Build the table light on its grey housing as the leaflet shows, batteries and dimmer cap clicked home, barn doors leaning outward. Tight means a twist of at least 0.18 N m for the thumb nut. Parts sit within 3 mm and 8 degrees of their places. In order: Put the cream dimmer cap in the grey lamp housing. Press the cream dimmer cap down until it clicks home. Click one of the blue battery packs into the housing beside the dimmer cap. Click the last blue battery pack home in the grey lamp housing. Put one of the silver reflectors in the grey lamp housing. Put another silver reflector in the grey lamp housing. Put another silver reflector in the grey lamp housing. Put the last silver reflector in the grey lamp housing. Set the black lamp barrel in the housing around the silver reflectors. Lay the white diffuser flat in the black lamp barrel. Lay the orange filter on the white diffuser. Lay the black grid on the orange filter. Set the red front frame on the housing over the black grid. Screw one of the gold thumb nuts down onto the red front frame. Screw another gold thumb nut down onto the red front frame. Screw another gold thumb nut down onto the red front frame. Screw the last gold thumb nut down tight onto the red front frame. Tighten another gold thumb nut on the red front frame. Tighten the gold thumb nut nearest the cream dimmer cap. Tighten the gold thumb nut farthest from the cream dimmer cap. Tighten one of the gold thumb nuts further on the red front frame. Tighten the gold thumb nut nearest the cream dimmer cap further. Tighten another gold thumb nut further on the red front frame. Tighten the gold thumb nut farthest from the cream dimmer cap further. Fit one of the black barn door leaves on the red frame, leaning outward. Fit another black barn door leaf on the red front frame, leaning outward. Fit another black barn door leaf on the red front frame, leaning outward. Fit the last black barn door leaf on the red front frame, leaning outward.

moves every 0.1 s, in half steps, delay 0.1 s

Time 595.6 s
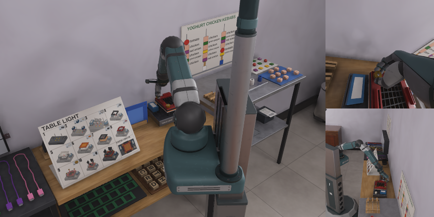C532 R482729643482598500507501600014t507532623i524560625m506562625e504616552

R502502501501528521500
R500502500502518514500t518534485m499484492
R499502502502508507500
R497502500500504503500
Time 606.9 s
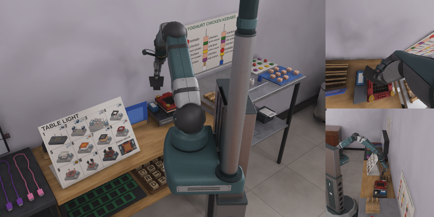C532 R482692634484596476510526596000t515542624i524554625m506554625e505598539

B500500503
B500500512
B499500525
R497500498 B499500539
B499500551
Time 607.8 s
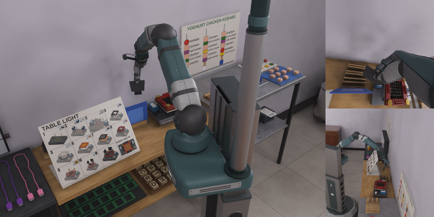C532 R447692618490596473487526596000t515542624i524554625m506554625e491598530

B498500578
R500500500500498500500 B498500576
B498500572
R500498500500500500500 B499500564
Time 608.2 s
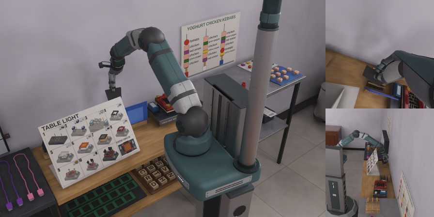C532 R422692599496596472468526591000t515542624i524554625m506554625e483598523

B499500556
B500500545
R500500500 B500500532
B500500518
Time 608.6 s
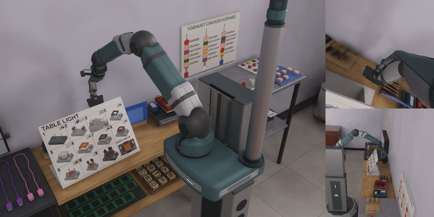C532 R403692579501596471453526585000t515542624i524554625m506554625e476598514

R501500502 B498500506
B493500500
R502500501 B485500499
B475500499
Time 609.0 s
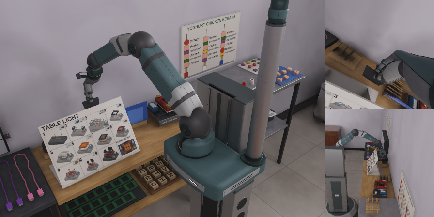C532 R401692576502596471451526583000t515542624i524554625m506554625e477598514

B466500499
B458500499
B451500500
B445500500
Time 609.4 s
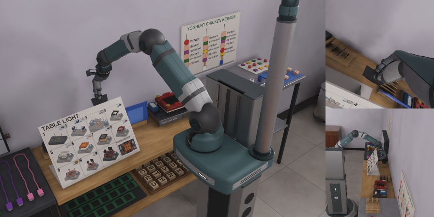C532 R414692585502596471451526583000t515542624i524554625m506554625e491598524

B439500499
B434500499
B431500499
B429500499
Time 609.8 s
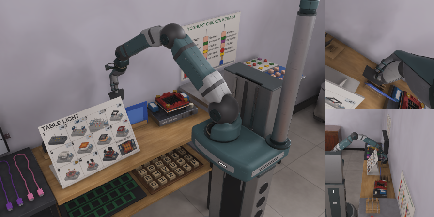C532 R432692598501596471451526583000t515542624i524554625m506554625e507598535

B428500498
Rt501512495i498491496 B428500498
B429500498
B432500499
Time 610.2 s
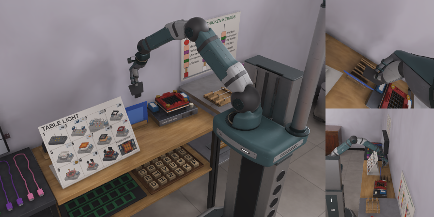C532 R461692619501596471452526584000t515541624i524553625m506554625e538598558

B435500499
B441500499
B446500499
B454500499
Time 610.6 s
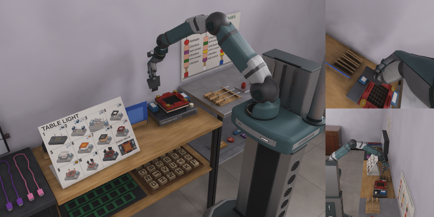C532 R482692635501596471452526584000t515541624i524553625m506554625e559598573

B461500499
B469500499
B478500500
B488500500
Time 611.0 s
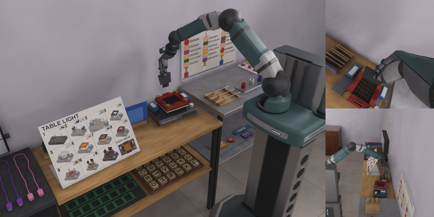C532 R495692644501596471452526584000t515541624i524553625m506554625e570598581

hold
hold
hold
hold
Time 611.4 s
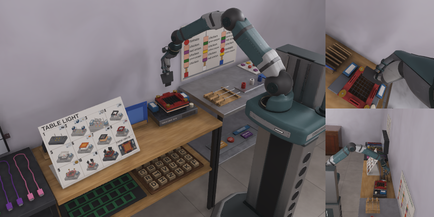C532 R496692645501596471452526584000t515541624i524553625m506554625e571598581

R493524525503502503500
R483548547506504505500
R482566545504504505500
R490564528503502503500
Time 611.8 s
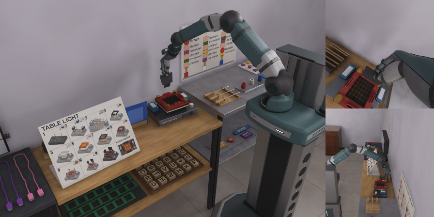C532 R494699651499596473453523585000t515541624i524552625m506554625e567605586

R497542511503502503500
R501518504
R501504502
hold
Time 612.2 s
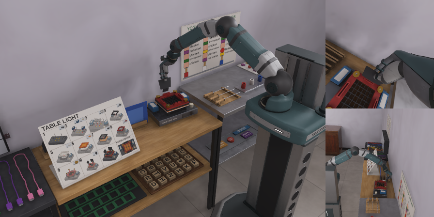C532 R493706654497597474454521586000t515541624i524552625m506554625e566608588

hold
hold
R499502504497500497500
R498506507491502492500
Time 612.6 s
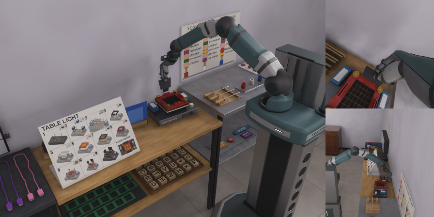C532 R493706654497597474454521586000t515541624i524552625m506554625e566608588

R495510512486504488500
R493510517483504486500
R494510514486504488500
R497508509491502492500
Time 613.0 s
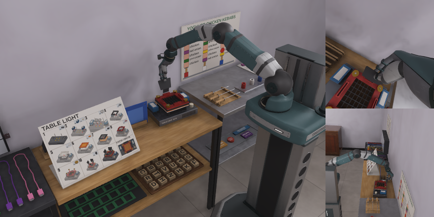C532 R492709657505593464459535584000t515541624i524552625m506554625e562619593

R499504504494502495500
hold
hold
hold
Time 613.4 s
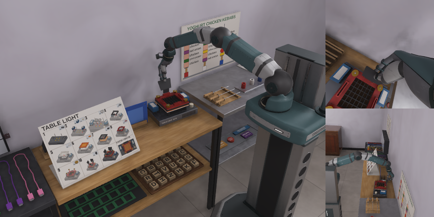C532 R492709657507592461460538583000t515541624i524552625m506554625e562622594

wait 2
R500502500
R499506498499498498500
R499508498
R500508500
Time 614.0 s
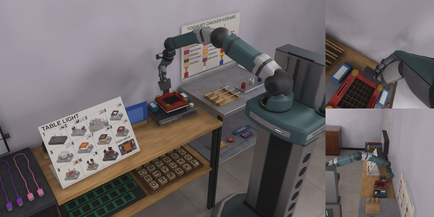C532 R492710657508592461460539583000t515541624i524552625m506554625e561623594

R502510499
R502508499
R500506500
hold
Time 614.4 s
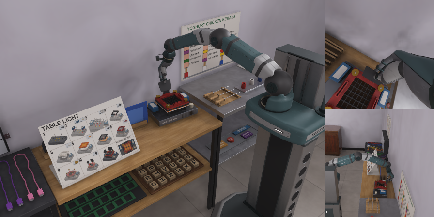C532 R492712657508592461460539583000t515541624i524552625m506554625e561624594

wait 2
R500500500
R498504501
R499508502
R499510502
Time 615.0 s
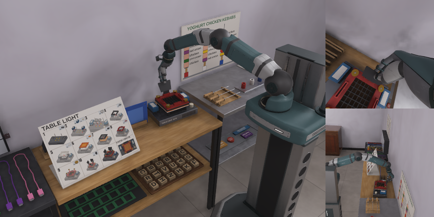C532 R492713657508592461460539583000t515541624i524552625m506554625e561624594

R499508502
R499506502
R499504502
hold
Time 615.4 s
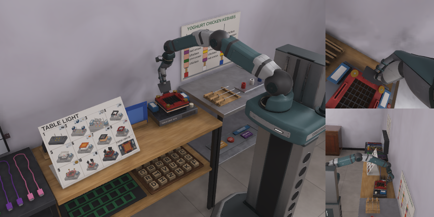C532 R492714658508592461460539583000t515541624i524553625m506554625e561626595

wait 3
Rt501507498i499496499m500496498
Rt500499500i500499500m500499500
Rt500498500i500502500m500502500
Rt500496500i500504500m500504500
Rt500497500i500505500m500505500
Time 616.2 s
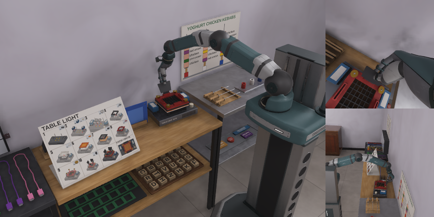C532 R492714658508592461460539583001t515538624i524554625m506555625e561627595

Rt500497500m500503500
Rt500498500i500503500m500502500
Rt501498500
R499492502500502500500
R497480505i500501500m500501500
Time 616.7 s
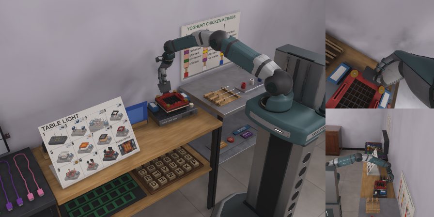C532 R492714658508592461460539583009t515535624i524559625m506559625e561627595

R498470507t500499500
R498466509
R498472507
R499484504
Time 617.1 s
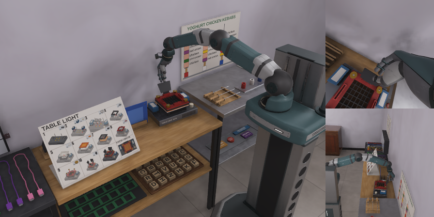C532 R491709659508592461460539583011t515534624i524560625m506560625e561626595

hold
R500498500
hold
hold
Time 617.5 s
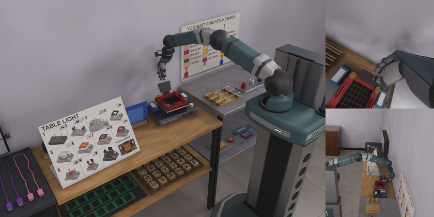C532 R491707660508592461460539583011t515533624i524560625m506560625e561626595

hold
R500490487t500499500i500501500m500501500
R502478470
R502456443498500501500
